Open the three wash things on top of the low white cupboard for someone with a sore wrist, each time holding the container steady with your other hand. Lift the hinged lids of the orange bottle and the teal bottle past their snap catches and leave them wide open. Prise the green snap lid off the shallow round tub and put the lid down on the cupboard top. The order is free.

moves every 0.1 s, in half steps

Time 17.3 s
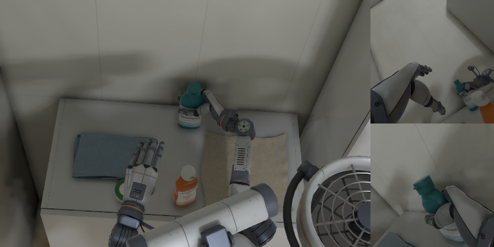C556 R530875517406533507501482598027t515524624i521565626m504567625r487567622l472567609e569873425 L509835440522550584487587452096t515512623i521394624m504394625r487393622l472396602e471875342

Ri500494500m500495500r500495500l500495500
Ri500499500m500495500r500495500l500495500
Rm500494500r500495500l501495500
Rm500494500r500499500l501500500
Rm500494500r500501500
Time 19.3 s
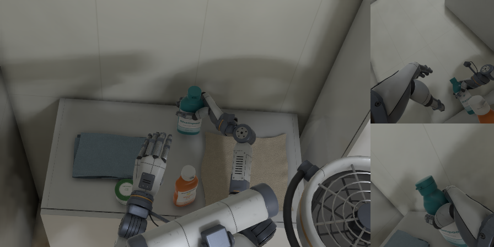C556 R528867507406533510504482598016t516526624i520557624m505556625r488560621l472560610e569877418 L515837449522550584487586452089t515503625i521400626m504398625r488400622l472400605e476875349

R478486409500510500500e525534409 L536510552t500497500i500505500m500505500r500505500
R477496402500508500500e543524401 L536508550t500503498i500501499r500505500e527492539
R477500405500508500500e546512404 L533506541t500508498i500502498m500504500r500505500l501505502e513486534
R477502413500508500500e541504412 L527506536t500501499i500501499m500505500r500505500l500501501e505486530
R482500426501508501500l502497499e534498425 L522508532t500497500i500503500m500505500r500504500l500501501e504488525
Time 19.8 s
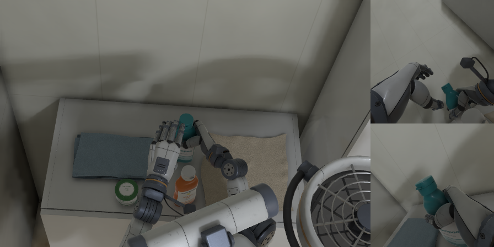C556 R523867485407533518513482598016t516526624i520557624m505556625r488560621l472560610e578883393 L523839460522550584487586452079t515500625i521407626m504405626r488407622l472405607e482873359

R487500444e526494445 L518506525t500496500i500504500m500505500r500503500l500502501e504490520
R491500459500502500500e521494462 L513504518t500498500i500501500m500501500l500505502e505492515
R496500480e514496483 L507500510t500487500i500507500m500504499e503496508
Re507498496 L503500503t500499500i500501500m500502500l500502501e500498503
R500500500 Lt500492500i500505500m500503500
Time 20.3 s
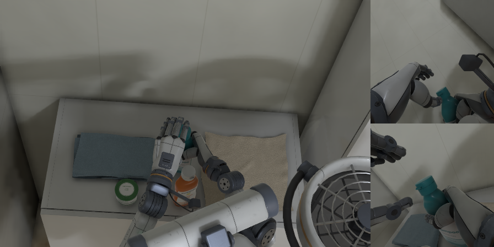C556 R521867476408532521516482597016t516526624i520557624m505556625r488560621l473560609e582882383 L527839465522550584487587452065t515492625i521412626m504411625r488410622l472408608e483871362

Lt500505500i500498500m500500501
Lm500499500
R500498500
Rt500529490i500487495m500493496r500497499l503497499 L500500503
Rt501534487i500485494m500492496r500496499l503496499 L502502507
L502502510
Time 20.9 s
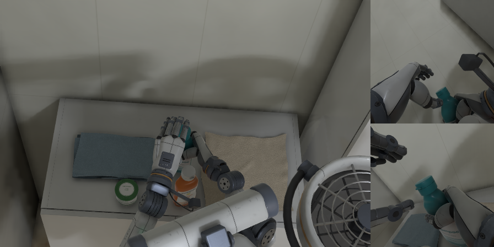C556 R521867476408532521515482597015t516527624i521556624m504556625r488560621l473561609e582882384 L527840465522550584487587452069t515495625i521411626m504410625r488410622l472409608e483870363

Rt501533487m500492496r500496499l502497499 L503504511e499496507
Rr500495498 L505502510e497494509
L505502510e497494509
L505502510e497494509
L503502511e497492509
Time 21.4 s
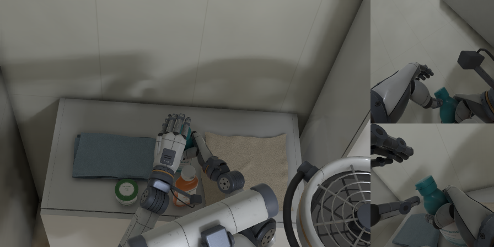C556 R521867476408532521515482597014t516527623i522556624m504556625r487560621l473561609e582882384 L527840468522550584487587452069t515495625i521411626m504410625r488410622l472409608e483869365

L502500510e495492509
L502500510e495492509
L503500511e496492510
L503500511e497492509
L505500510e496492507
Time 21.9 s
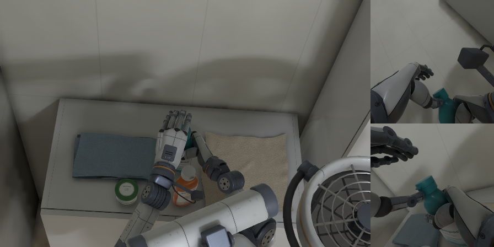C556 R521867476408532521516482597014t516527623i522556624m504556625r487560621l473561609e582882384 L528841471522550584487587452070t515496625i521411626m504410625r488410622l472409608e482867368

L505502510e495490509
L503502511e497492509
L497500497t500499500e504506496
Lt500498500e505508491
hold
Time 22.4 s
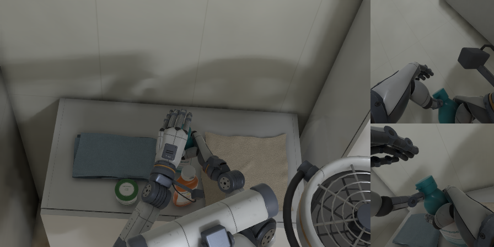C556 R521867476407532520515482597014t516527623i521556624m504556625r487559621l473561609e582882384 L528840472522550584487587452071t515497625i521411626m504410625r488410622l472409608e481866368

Lt500498499
hold
hold
L502496504
L503490508e495490512
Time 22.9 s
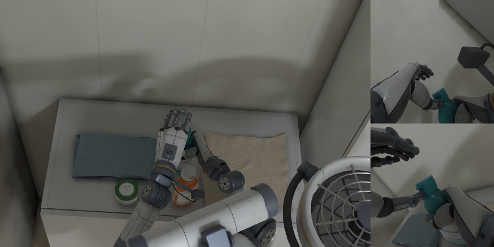C556 R521867476408532520515482597014t516527623i521556624m504556625r487559621l473560609e582882384 L528841472522550584487587452070t515496624i521411626m504410625r488410622l472409608e481866368

L503484508t500498501e491484516
L503482508501500499500e491484516
L503480508t501495501e493482516
L503480511t501492501e493480516
L505476513t501490501e494478519
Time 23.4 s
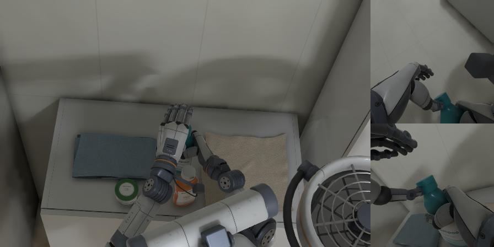C556 R521866476407532520515483597014t518527623i521557624m504555625r487559621l474559609e582882384 L529837474522551583487586451077t515503624i521411626m504410625r488410622l472409608e478861372

Rt497532487l501497499 L505476513t501487501e494478519
L505474513t501485501
L506472514503502500500t501482501
L508472518t501480501e499472521
Rt492531488r501498500 L511474524t501477501e502470524
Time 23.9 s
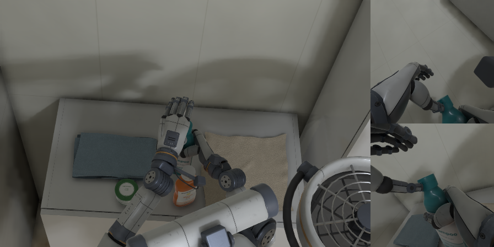C556 R522865477407532520515484598014t522528623i521559624m504555624r488557620l474557608e582882385 L529834478522552583487586450081t515507623i521411626m504410625r488410622l472409608e477856376

Rt491532488l498502501 L514478532t501474500e509470528
Rt497533487i499482493r500499500 L514482541t501471500e517470529
L516488542t502468499e522474526
Rr500499500l500499500 L516494542t502465499e528480523
L514494532t503463498
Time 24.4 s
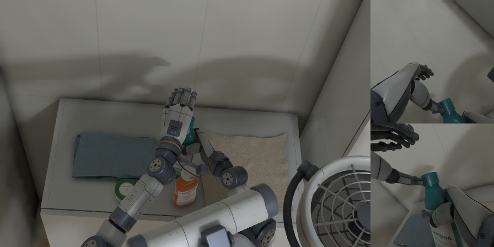C556 R523866478407532518515489598012t533530622i518560624m504553624r488555620l472558609e583882387 L531833485522554581486584448084t513509623i521411626m504410625r488410622l472409608e477847382

L509492522t503462498
Lt504461498
R485500481t487530488r500499500l500499500
Rt497530487i501483494m501491495r500496499 Lt501494499
Rt501531487r500495498 L501498499506500497500t499517503
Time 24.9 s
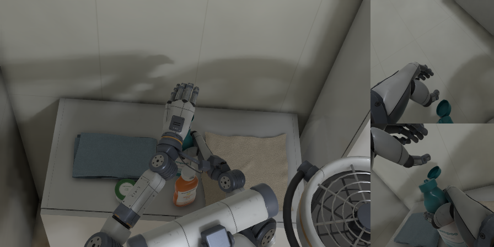C556 R521867476407532519515484598012t523529623i520558624m504555625r488557621l472557609e582882384 L533832488522551583487586451047t517473622i521411626m504410625r488410622l472409608e480847383

Lt498521503
R500498500504502498500t502532487m500492495r501494498 Lt499516501
Rt503532487r501495498l499499500
Rt503527489i500486495m500493496 L495494487
R501500501499500499500t503524492i500488497m501494497r500496499l500499500 L490486466e457488490
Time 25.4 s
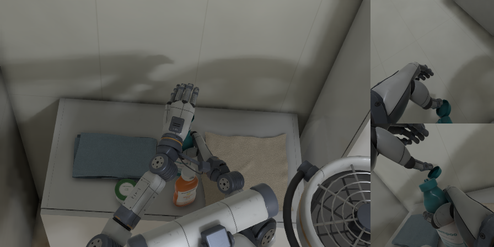C556 R521867476408532521516481597012t525529622i521558624m504555624r488556621l472556609e582882383 L532832487523550584487587452069t515495624i521411626m504410625r488410622l472409608e479848383

Rt502521493i500489497m501495497r500497499l501499500 L484480441t500501500e430476481
Rt502520494i499489497 L479480420e415468470
R505498513500496500500t501518494m500496497e523496522 L477486410e417466463
R511498535503490500500t501518495i499489496e549492553 L477492410e429478459
R519494562506484500500t500517496i500490497m500496498 L480496424
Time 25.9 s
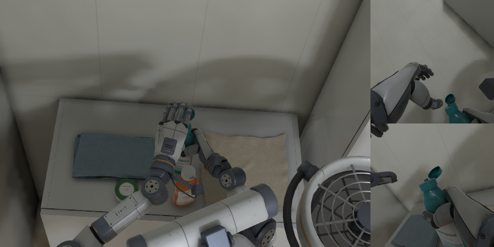C556 R522867478407532519514481597013t527529622i520559625m505555624r488556621l473556609e587881389 L527827469522549584488587452070t515496624i521411626m504410625r488410622l472409608e460842374

R526492584507482498500t500516496 L484496441
R530492599510480498500i500492498r500498499 L490498464
R533494605511480500500m500497498e509464607
R533500599511484500500 L500500497
R529512592511488500500
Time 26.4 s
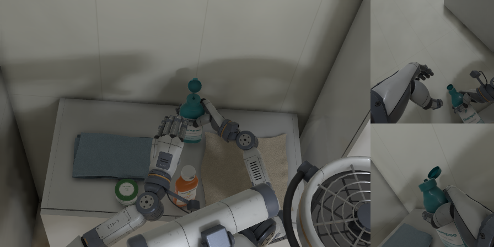C556 R529866505405531504494472596014t526528623i520560625m504555624r487556621l473555609e593872417 L524827458522549584488587452070t515496624i521411626m504410625r488410622l472409608e455842370

R522522573508492500500
R514530549506494500500
R508530527504498498500
R503526511
R499520501
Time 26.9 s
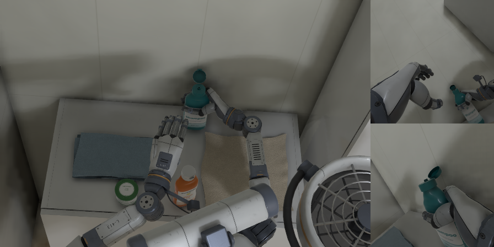C556 R532874517405531500490467594014t526528623i520559625m504555624r487556621l473555609e585868429 L524827458522550584488587452070t515496624i521411626m504410625r488410622l472409608e455842370

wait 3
Rt500516496
R500502500t500512497i500493498m500498499r500499500
Rt500504499i500498499m500499499
Rt500499500i500501500m500501500r500501500l500501500
Rt500497500i500503500m500503500r500503500l500504500
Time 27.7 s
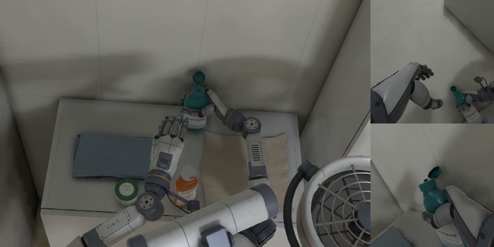C556 R532875517405531501490467594016t527527623i520560625m504555624r487556621l473555609e585869429 L525827458523550584488587452070t515496624i521411626m504410625r488410622l472409608e455842370

Rt500496500i500505500m500505500r500505500l500506500
Rt494483501i500520500m500522500r500520500l500524500
Rt490471501i501527501m500527501r500527501l499531500
Rt490477500m500520501l499526499
Rt494493500m500514500r500515500l500512498
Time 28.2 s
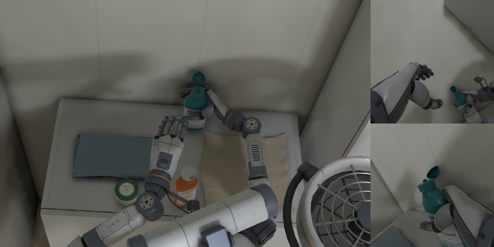C556 R532875517405532501490467594069t518500624i520587626m504582625r487583622l472588609e585869429 L524827458523550584488587452070t515496624i521411626m504410625r488410622l472409608e455842370

Rt497504500l501503499
R501500499
R514498494
R528496488
R541488489
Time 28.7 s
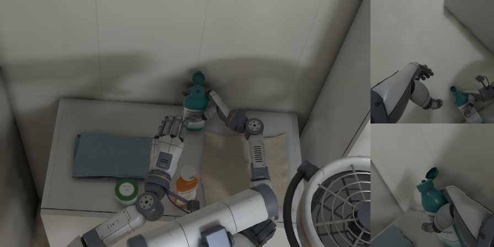C556 R535875515405532501490467594070t515504624i521589626m504589625r487589622l473591608e587869427 L524827458523550584488587452070t515496624i521411626m504410625r488410622l472409608e455842370

R549484491500502500500
R551480495499504501500
R551478498499506501500
R554472495501510501500
R556470489500512500500
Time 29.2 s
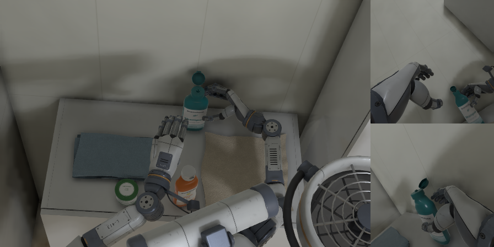C556 R549869514405531506495467594070t515504624i521589626m504589625r487589622l473591608e595868423 L524827458523550584488587452070t515496624i521411626m504410625r488410622l472409608e455842370

R547476478499512499500
R538482465497508500500
R529492440496498502500
R520498417494490500500
R502506404493482499500
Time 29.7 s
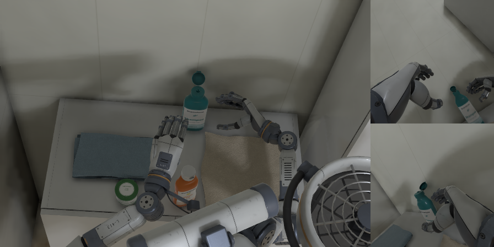C556 R560865501406532508498470595070t515504624i521589626m504589625r487589622l473591608e603870410 L525827458523550584488587452070t515496624i521411626m504410625r488410622l472409608e455842370

R488514401493476499500e523504440
R475522406492470500500
R470526406492466500500
R464528409493466499500
R461532412493466499500
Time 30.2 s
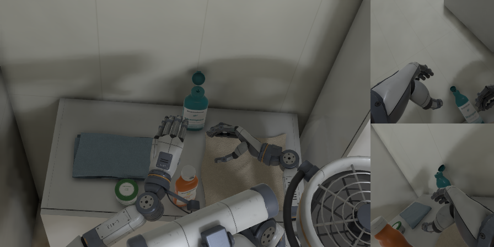C556 R553870474407533482473477593070t515504624i521589626m504589625r487589622l473591608e606871396 L524827458523550584488587452070t515496624i521411626m504410625r488410622l472409608e455842370

R462530418493466499500
R466526428493470499500
R473520444494478500500
R480514460497484500500
R489506479
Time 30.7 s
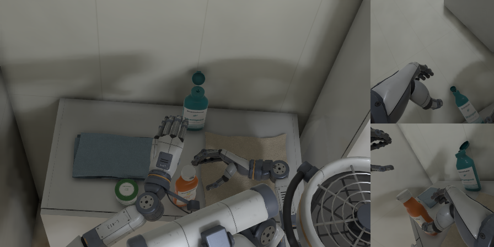C556 R545877456415532459452481586070t515504624i521589626m504589625r487589622l473591608e606872391 L524827458523550584488587452070t515496624i521411626m504410625r488410622l472409608e455842370

R496502493
hold
hold
R483506492500498500500t500501500i500501500
R463512482500496500500t500504500i500497500m500497500r500497500l500497501
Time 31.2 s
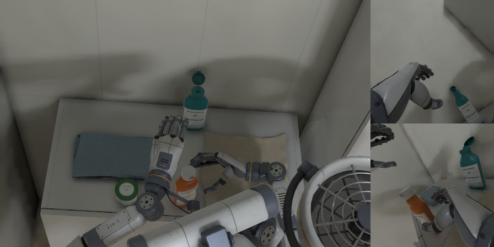C556 R542878454416532457450481585070t515505624i521590626m504589625r487589622l473591608e605872390 L525827458523550584488587452070t515496624i521411626m504410625r488410622l472409608e455842370

R451512473500496500500t500506500i500499500m500499500
R448508471i500497500m500496500r500496500l500495501
R448504471i501496500m500496500r500497500l500497500
R451500473t500504500m500495500r500495500l500496500
R457498479499498499500t500503500i500496500m500495500
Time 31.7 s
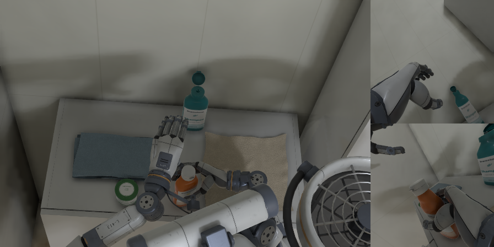C556 R528879446416532456449482584058t515511624i521584626m504583625r487583622l473584609e601875386 L524827458522550584488587452070t515496624i521411626m504410625r488410622l472409608e455842370

R468498487t500501500i500500499m500499500
R483500495500500500500t500506500i500497500m500498500
Rt500501500m500499500
R500500500t500505500i500496500m500498500r500495500l500495500
Rt500498500i500495500m500495500l500497500
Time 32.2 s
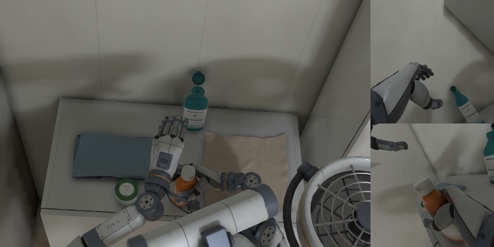C556 R525879445416532455448482584051t515515624i521581626m504581625r487581622l473582610e600876385 L525827458523550584488587452070t515496624i521411626m504410625r488410622l472409608e455842370

Ri500495500r500495500l500497500
Rt500498500i500495500m500495500r500494500l500497500
Ri500495500m500495500r500494500
Ri500495500m500495500r500494500l500497500
Ri500495500m500495500r500494500l500497500
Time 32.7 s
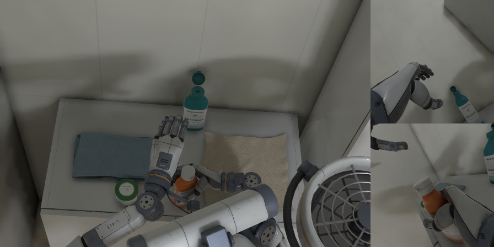C556 R525879445416532455448482584044t515514624i521573625m504573625r487571622l473577610e600876385 L524827458523550584488587452070t515496624i521411626m504410625r488410622l472409608e455842370

Ri500495500m500495500r500494500l500497500
Ri500495500m500495500r500494500l500497500
Ri500495500m500495500r500494500l500496500
Ri500495500m500495500r500494500
Ri500495500m500495500r500494500l500496500
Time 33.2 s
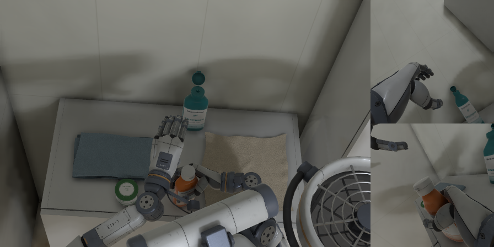C556 R525879445416532455448482584036t515514624i521564626m504564625r487561622l473571610e600876385 L524827458523550584488587452070t515496624i521411626m504410625r488410622l472409608e455842370

Ri500495500m500495500r500494499l500496500
Ri500494500m500495500r500494499l500496500
Ri500494500m500495500r500494500l500495500
Ri500494500m500495500r500499500l500495500
Ri500494500m500495500r500501500l500494500
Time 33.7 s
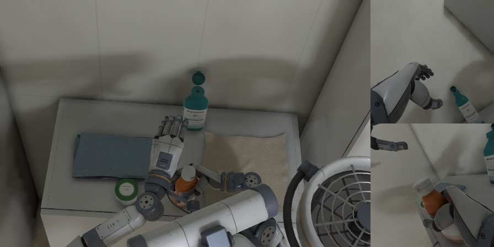C556 R525879445416532455448482584028t515514624i521556626m504556625r487554622l472564610e600876385 L524827458523550584488587452070t515496624i521411626m504410625r488410622l472409608e455842370

Ri500494500m500495500l500494500
Ri500499499m500495500l500494500
Rt500513499i499494498m500499499r500499500l500490500
Rt501522497i499491496m500499498r501498499
Rt502526494i499489495m500498497r501497499
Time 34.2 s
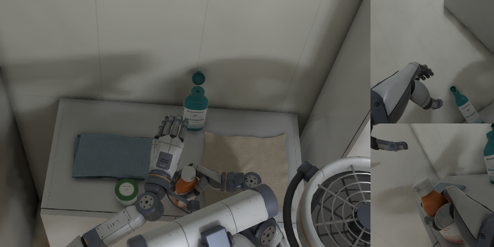C556 R525879445416532455448482584015t516522624i521552625m504552624r488555621l471554610e600876385 L524827458523550584488587452070t515496624i521411626m504410625r488410622l472409608e455842370

Rt501520495i499488494l502496499
Rt500514498i499490496m500499500
Rt499509499i499493498m500501501l502495498
Ri500493498
R500498500
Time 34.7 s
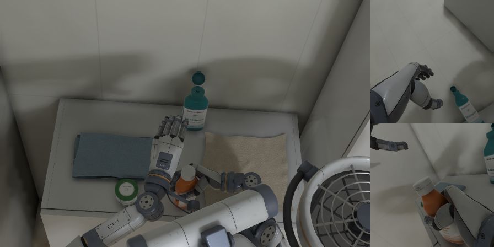C556 R525879445416532455448482584015t516521624i521552625m504551624r488553621l472552610e600876385 L524827458523550584488587452070t515496624i521411626m504410625r488410622l472409608e455842370

R496484504500504500500t499513498l502497499
R493466513500508500500 L501502499
R487462529500516500500t499515497m500499500 L505512488500494500500
R483468544501526499500t500517496i499491496m500499499 L510526477499488501500
R483478547501528499500t500519496i499490496m500498499 L516542468499484501500
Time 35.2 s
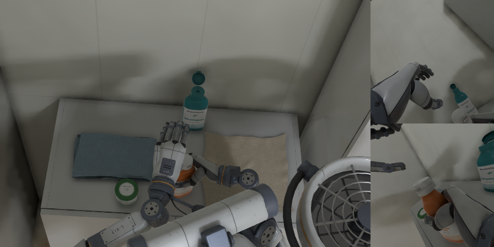C556 R522871453411532468461482590013t516522623i521551625m504550623r488553621l472553610e599876387 L526830454517550585490587451070t515496624i521411626m504410625r488410622l472409608e457846369

R487488543500526500500l502496498 L520552467500480500500e535552492
R493496534500522500500 L522554477500480500500e541550494
R497498521500516500500 L518548492500484500500e538540497
R499498510 L511536502500490500500
R499498504501504499500 L507526507500494500500
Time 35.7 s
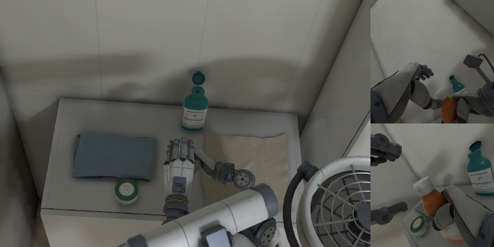C556 R520870460407532481474482595013t516522624i521551625m504549623r488553621l472553610e596877387 L530842451506550587497587450070t515496624i521411626m504410625r488410622l472409608e466857368

L503512506
R501500499 L500504503
hold
hold
Rt500522495i498488495r500499500l503496498 L500500500
Rt501532489i498483492m500496498r500498499 L502500504
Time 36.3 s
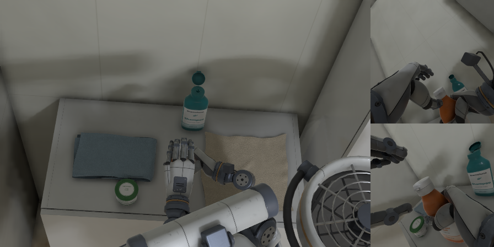C556 R521870460407532482475482595013t516523623i520551625m504549623r488552621l472553610e596877386 L530844452505550587498587450070t515496624i521411626m504410625r488410622l472409608e467858368

Rt501534488i498482491r500497499 L506500508
L507500510
Rt501531490 L506500508
Rr500497499 L505500510
L503500511
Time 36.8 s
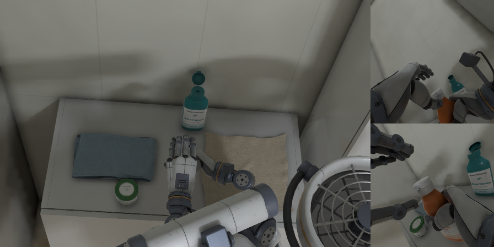C556 R521870460407532482475482595010t515524623i522550624m504548622r488551621l472555610e596877386 L531844454505550587497587450070t515496624i521411626m504410625r488410622l472409608e469858369

Ri498484492 L503500511
L502500510
L499500510
L496500510
L496500510
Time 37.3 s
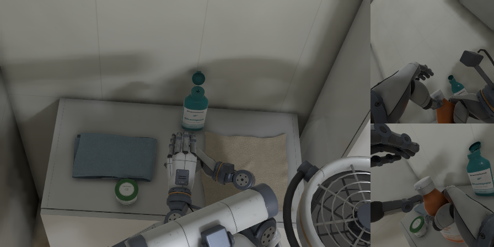C556 R521870460407532482475482595009t515525623i519550624m504548622r488551621l471554609e596877386 L531844457505550587497587450070t515496624i521411626m504410625r488410622l472409608e470858370

Ri500484493m501497498r501496498 L497500509
L497500509
L496500510
L495500512
L500500500
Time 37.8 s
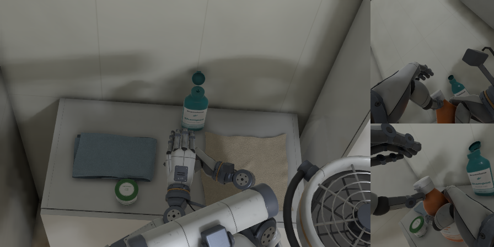C556 R521871460407532482475482595010t516525623i522551624m505548622r488551620l472554610e596877387 L531844459505550586498587450072t516498624i521411626m504410625r488410622l472409608e470857371

Ri497485493 Lt499498500
hold
Lt499498501
Lt499497501
hold
Lt499497500
L497498503
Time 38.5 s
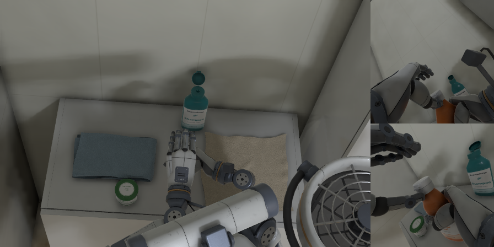C556 R521871460407532481475482595010t516524623i523550624m505548622r488551620l473555610e596877387 L531844459505550586498587450070t515496625i521411626m504410625r488410622l472409608e470857371

L496492507e493484510
L495486509e491476516
L495484509e491474516
L496482510t498494500e496478513
L496478510t498492500
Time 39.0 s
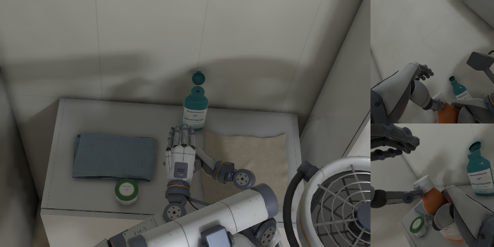C556 R521870460407532481475483595010t517525623i524551624m505548622r488551620l473554609e596877387 L530841460505550586498586450075t516501624i521411626m504410625r488410622l472409608e468852374

Rt499530490i496486494r501496498l501495498 L496476510t497490500
L496474510t497488500e495474514
L495470512t497486500e491464519
Rt495529490i497484493 L496468513t497484500e492466517
L495468517t497482500e495468517
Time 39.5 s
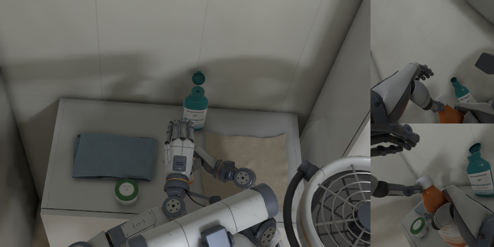C556 R521869461407532481475483595009t521527622i521554625m505547621r489549619l473551608e597877388 L529838463505551586498586449079t516505624i521411626m504410625r488410622l472409608e467847377

Rt492527491i498482493 L494468521t497479500e496468516
L490470529t497476500e495460517
Rt498528490i502478491m500499500r499501501l499502501 L486474536t498473500e496464516
L484480540t498470499
L483486542t497467499
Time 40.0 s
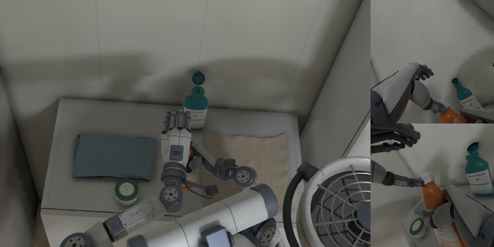C556 R521869462407532481475485596007t531530621i520557626m505546621r488548619l473551608e597877389 L527836469506552585498585448083t517509623i521411626m504410625r488410622l472409608e466840380

L484490535t496464498
R494510483 Lt495463497
L488486519t494463497
Lt493463497
L489484517511496502500t492463496
